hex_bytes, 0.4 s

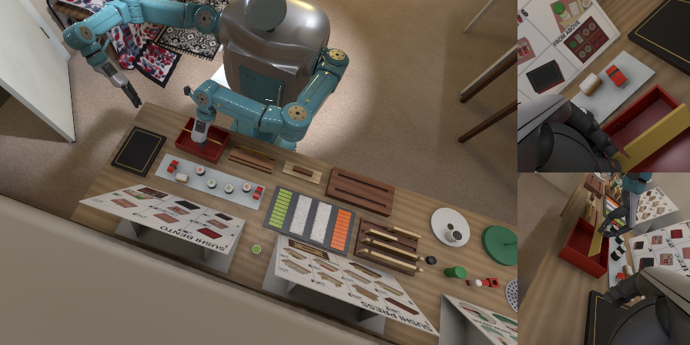R -437 833 650, 0 100 0, 73 0 -68, 96, tips 15 -12 123, 21 106 124, 4 106 125. L -150 884 506, 7 95 31, 33 -31 89, 0, tips 15 -40 124, 22 -53 125, 4 -54 125. Base. Camera 969, 6 92 38, 100 -7 0

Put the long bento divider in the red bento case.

8008008008008008000008008008008008008008008008008097FB8157F67D47E2FFF800800800800800800800800800800800800
